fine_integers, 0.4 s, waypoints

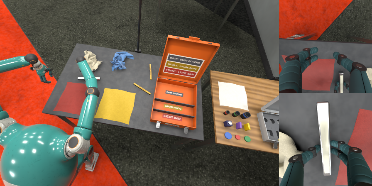R 662 -36 18, -1 0 -100, -98 -20 1, 25, tips 0 -21 146, 12 20 147, -12 21 147. L 536 225 113, 0 0 -100, 100 4 0, 39, tips 0 29 145, 12 -27 146, -12 -27 146. Base. Camera 38 -569 1124, 46 5 -89, 19 -98 5
66227,-3559,1839,24278,-19811,-199,2466,0,-2108,14562,1151,2043,14659,-1151,2094,14663,53572,22492,11267,21793,22601,-76,3947,0,2909,14525,1152,-2749,14628,-1151,-2748,14628,0,0,0

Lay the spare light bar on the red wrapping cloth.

66239,-3558,1828,24276,-19814,-198,735,0,-829,14037,1151,1156,14369,-1151,950,14350,53577,22492,11261,21794,22601,-77,4007,0,2938,14531,1151,-2797,14626,-1151,-2796,14626,14,16,-1
